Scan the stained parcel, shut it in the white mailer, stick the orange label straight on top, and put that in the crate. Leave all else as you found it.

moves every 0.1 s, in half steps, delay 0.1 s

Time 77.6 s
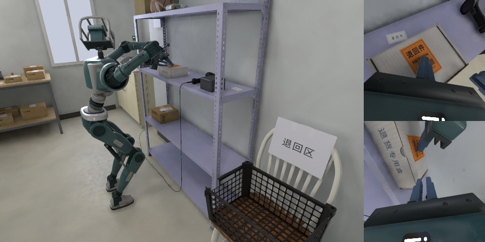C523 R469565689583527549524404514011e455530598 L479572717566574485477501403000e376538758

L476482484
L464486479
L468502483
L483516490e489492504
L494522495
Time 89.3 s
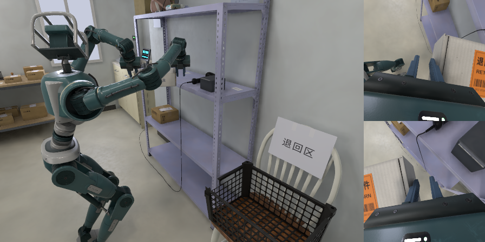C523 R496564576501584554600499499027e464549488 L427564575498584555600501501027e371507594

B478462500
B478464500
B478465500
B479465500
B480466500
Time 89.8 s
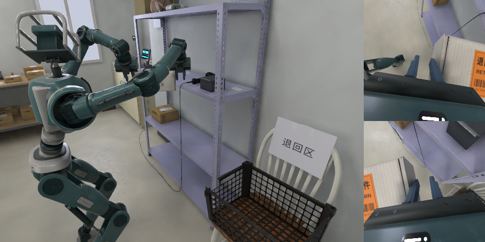C523 R496564552501584554600499499027e464549464 L427564551498584555600501501027e371507570

R489498504 B480467500
B481469500
B482471500
B483472499
B484473499
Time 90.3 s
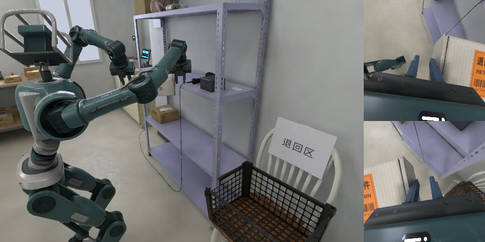C523 R496564532501584555600499499027e464549443 L427564531498584555600501501027e371506550

B485475500
B486476500
B487478500
B488480500
B489482500
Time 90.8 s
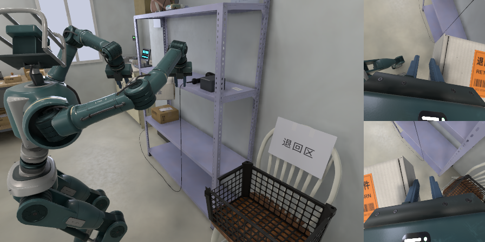C523 R496564517501584555600499499027e464549427 L427564516498584555600501501027e371507534

B490484500
B491486500
B492488500
B494490500
B495492500
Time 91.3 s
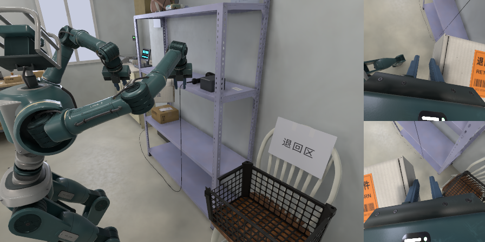C523 R496564507501584555600499499027e464549417 L427564506498584555600501501027e371507524

B496494500
B498496500
hold
hold
hold
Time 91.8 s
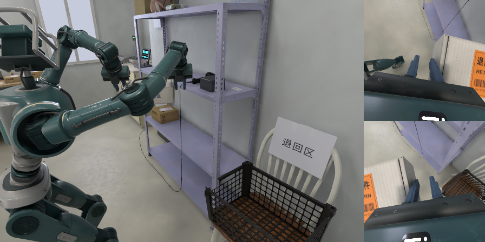C523 R496564505501584555600499499027e464549414 L427564504498584555600501501027e371506520

hold
hold
hold
R484510492499510502500 L509510513499510497500
R478524481501520503500 L511524529499522497500
R473536474502528501500 L511534538500532500500
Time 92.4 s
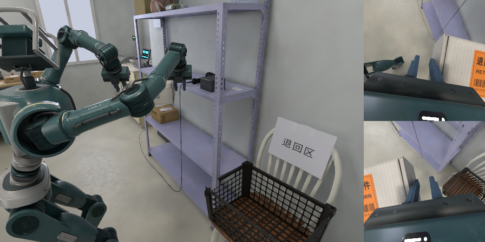C523 R496566503504584554600500493026e465549412 L427566506501584555600501496026e371507522

R470540470500532500500 L511540543500536500500
R466542469499534502500 L513542544499538497500
R463542470501534503500 L516542541497538496500
R463542470502534501500 L520542538499538497500
R461542471500534500500 L523542535498538499500
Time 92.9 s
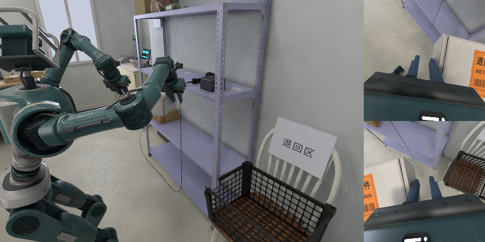C523 R492579492523584550591500458025e465553394 L428579519520584551592501461025e365510540

R455542472499534502500 L524542533498538499500
R454542476499534502500 L525542532499538497500
R451542477499534502500 L528540529499538497500
R450544479502534501500 L530540525499540497500
R448544480502534501500 L532540522497540496500
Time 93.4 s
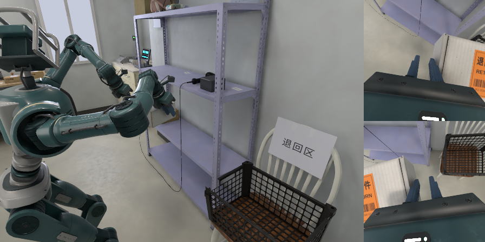C523 R485590484537584540574500432025e464554388 L432590529534584542576502435025e362517551

R447544482499534502500 L534542518496540498500
R445542485499534502500 L535542514498540499500e496532531
R444542487500534500500e506494529 L536540513499538497500
R443542489502534501500e506494538 L536540508499540497500
R443540493502534501500 L535540505499540497500
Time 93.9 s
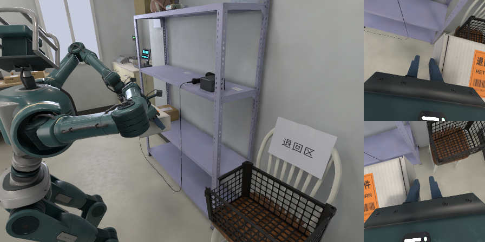C523 R474603477549584525546499411025e464555389 L439602537546584528550501413025e359527562

R442542497500534500500 L535542501499540497500
R442542497500534500500 L537542497499540497500
R443542500502536501500 L537540493496540498500e512546521
R445542505502536501500 L536540490496538498500e511554523
R444542507500536500500 L535542486499538497500e517550517
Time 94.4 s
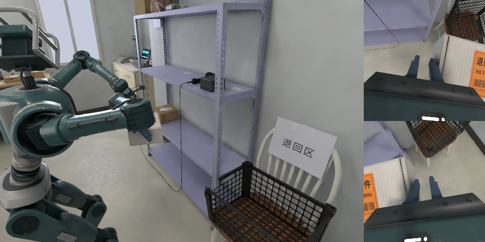C523 R460615473554584507514500401025e466557402 L448614541553585510517501401025e360538570

R445540509500536500500e496506589 L533544482499540497500e521540508
R446540512503536499500e491498589 L533540478498540499500
R444540516503536499500e483494593 L531542477498540499500
R448542517503536499500e480500590 L530544474496540498500
R451538519503534499500e478516580 L526542473496538498500
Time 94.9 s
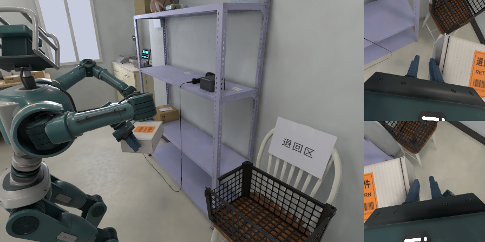C523 R445627473553584488480499402026e465559424 L457627541553584491482501402025e364549573

R460530519503528499500e482522562 L520532472498530499500
R474522519502520501500e483508545 L514524476500522500500
R488510516502514501500e486492531 L506512478500514500500
R496504514503508499500e492486516 L500508480498508499500
Re493490510
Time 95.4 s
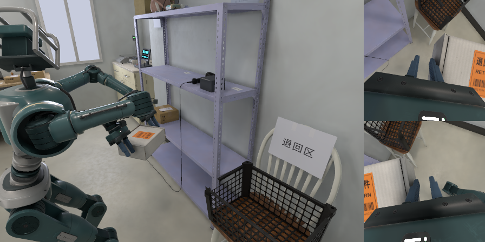C523 R437634474550584478461499408026e461561439 L461633539550584481463501407026e369559573

hold
hold
hold
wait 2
B502498500
B505494500
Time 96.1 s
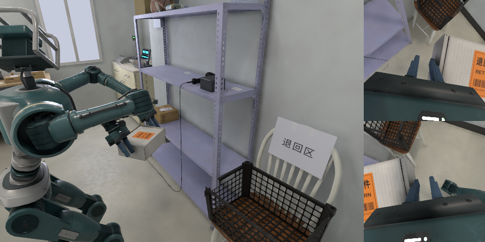C523 R436635474550584477460499408026e460560440 L462634538550584480462501407026e369559573

R506496511 L499500484 B507491500
B509488500
B511485500
B514483501
B516480501
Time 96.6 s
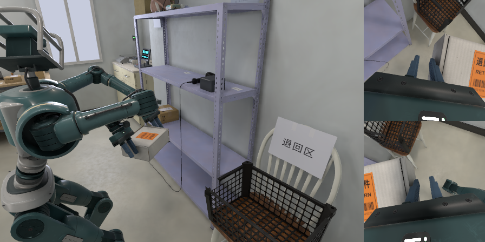C523 R443634471550584477460499408026e469560437 L469634536550584480462501407026e377559569

B518477501
B520475500
B521473500
B523470501
B525468501
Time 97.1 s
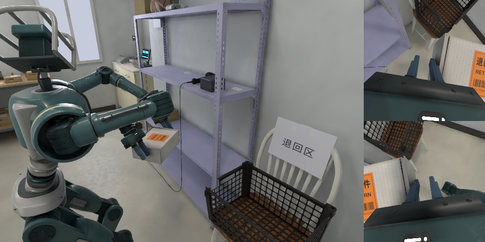C523 R457634466550584478461499408026e481560432 L483634531550584480463501407026e390559565

B526467501
B527465500
B528464501
B529463501
B530462501
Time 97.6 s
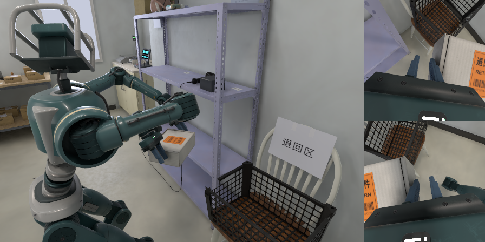C523 R479634458550584478461499408026e504560424 L505634523551584480463501407026e412559556

B530461501
B531461501
B531461501
B531461500
B530461500
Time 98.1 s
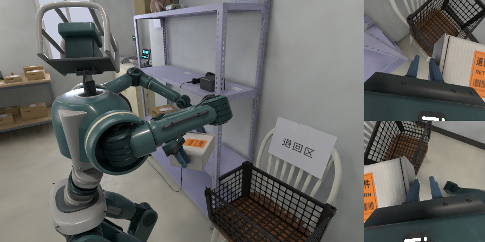C523 R505634449550584478461499408026e529560415 L530634514551584480463501407026e437559547

B530461501
B529462501
B529463501
B528465501
B527466501
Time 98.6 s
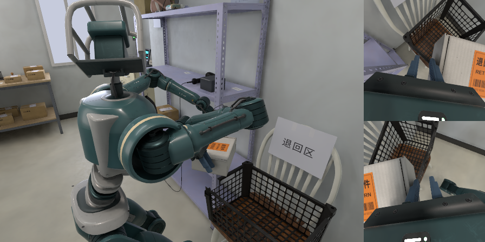C523 R529634440550584478461499408026e554560406 L554634504551584481463501407026e461559537

B525468501
B523470500
B522472500
B521474501
B519476501
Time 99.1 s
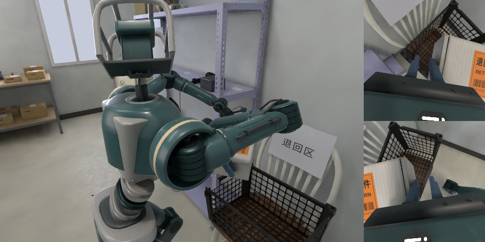C523 R550634433550584478462499408026e574560399 L574634497551584481464501407026e481559530

B516479500
B514482500
B512485501
B510487501
B508490500
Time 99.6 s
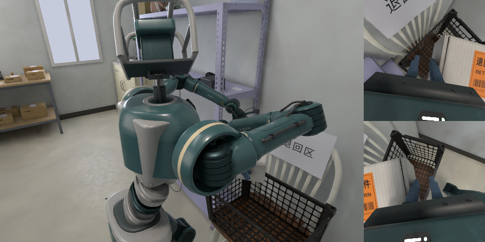C523 R563634428550584478462499408026e587560394 L587634493551584481464501407026e494559525

B505493500
B503496500
hold
hold
hold
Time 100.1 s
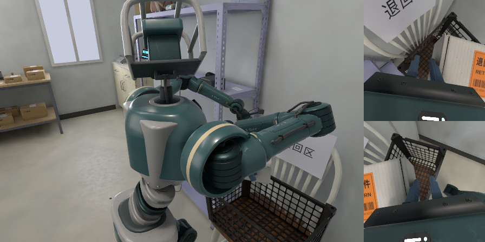C523 R567634427550584478462499408026e591560393 L591634491551584481464501407026e498559524

R527504508503488499500 L493508488497490501500
R551512504503476499500 L489516490497478501500
R567516503503470499500 L487520490500472500500e507492494
R575518504503464499500 L487522490500466500500e508508497
R578520508503460499500 L484524486497464501500e511510496
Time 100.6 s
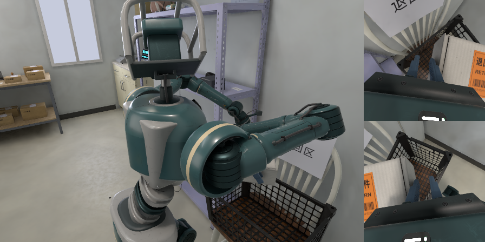C523 R575637425552584486475499403025e594560385 L590637493553584489478501403025e498558523

R577520510503460499500 L486522482497464501500
R575520513503460499500 L486522478497464501500
R576520518503460499500 L487524476498464499500
R574518521504460500500 L489522473498464499500
R570518524504460500500e505518443 L488522470497464501500e529520485
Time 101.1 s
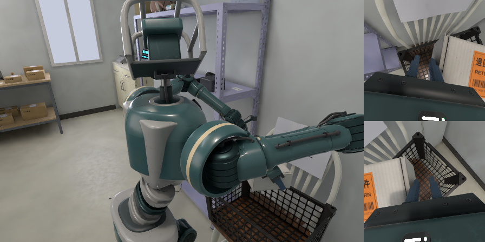C523 R598645425553584506514498401026e599560364 L586645494553584511517501402025e501564523

R569518528505460498500e503528446 L489522466497464501500e536518479
R566520529504460497500e502534453 L491522463498464499500e538522476
R560520533503460499500e502532463 L492520461498466499500e540522470
R553522534504462500500e499536478 L494524462498468499500
R538538531504468500500e502536492 L499540464498474499500
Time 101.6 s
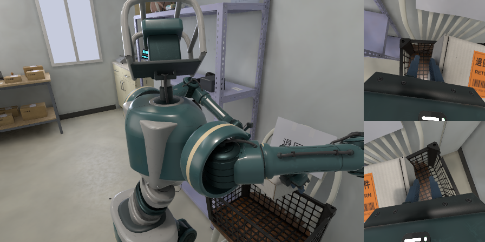C523 R615651428549584523544499410026e599567353 L582651490547584527548501412025e508569519

R523558526503476499500e501540512 L501560470496482500500e528522478
R508574521503486499500e502546525 L504576478e522552477
R494584517e500554529 L507586481
R489586515e496560527 L506588483
R487586514e494560528 L506586483
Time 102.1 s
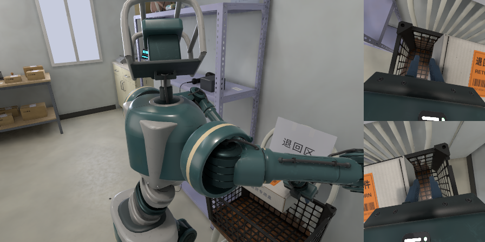C523 R623669431545584530558499418026e599578354 L581669487542584534561501420026e514582513

R486588516e490562531 L505588485
R486588516e486562529 L505590485
R486588516e483564532 L506588483
R488590516e478566534 L507588481
R488590516e472568536 L508588484
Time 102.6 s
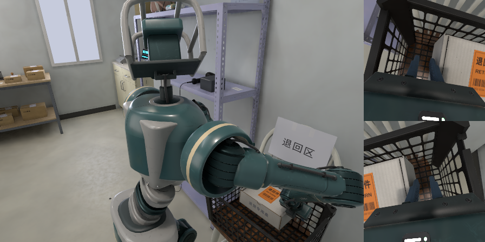C523 R623693431545584530557499418026e596595361 L581694487542584534561501420026e516598506

R485586517504496502500e469566534 L508586484
R483580517e466562535 L506580483
R485570517 L507570481
R485550517 L507550481
R486530516 L507530481
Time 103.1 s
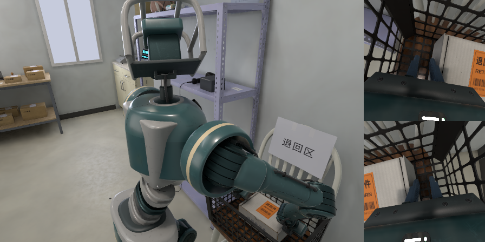C523 R623717431545584531558499419027e588612369 L581717487543584534561501420026e515614493

R486520516 L509518482
R487518518 L509518482
R485520517 L508518484
R485516517 L509514482498502499500
R485510517 L509508482
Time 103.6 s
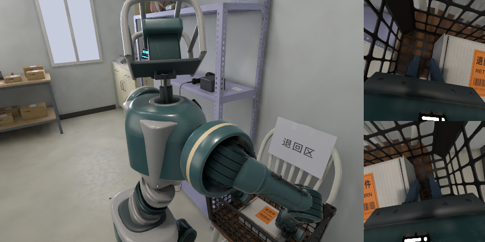C523 R624724431545584531558499419027e584618372 L581724487543584534560501420027e514620488

hold
hold
R494504508 L502504492
R500504500 L496502500
R505500494500500500500 L490500507502500501500
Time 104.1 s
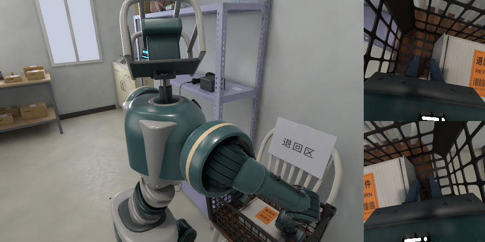C523 R624724431545584532558500419028e583618372 L580724487544584533560500420028e513621487

R509492486 L489490515
R509468486e526470483 L491468514
R504444491498502499500 L497444507e507454547
R498422495e538444456 L497420501e509438555
R495404496e536442442 L496402500e505428560
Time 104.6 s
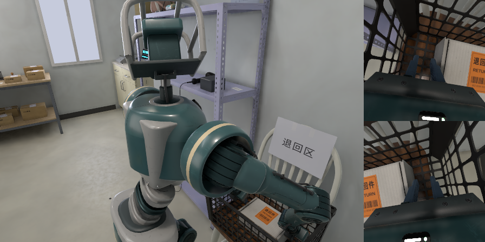C523 R625718428545584532558500419030e588612367 L578718489543584534560501420030e513615495

R495394496e533434445 L495394497e502426556
R494392495e528428454 L494392495e499426548
R489394490e523428456 L488392492e496428542
R483396485e516432452 L482394487e491432538
R474398479e509436449 L475396482e491434533
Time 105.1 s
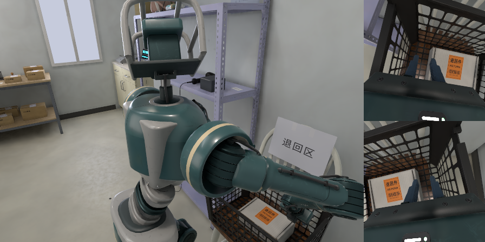C523 R622690427545584531558499419030e596594353 L576690488543584534560501420030e513595510

R469400477e502440448 L470400479e492436527
R466406473e498446448 L465406475
R466412473e493454448 L464412474
R471432477e493464459 L470432479
R479452484 L480452486
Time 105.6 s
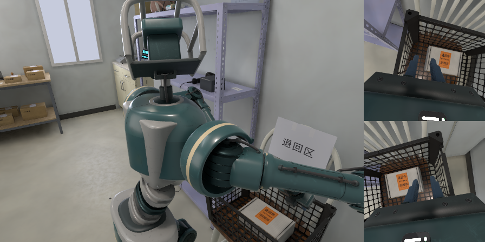C523 R614663420545584532558499419030e597579339 L567663481543584534560501420030e510579517

R491478491 L490476493
R498494499
hold
R500500500
hold
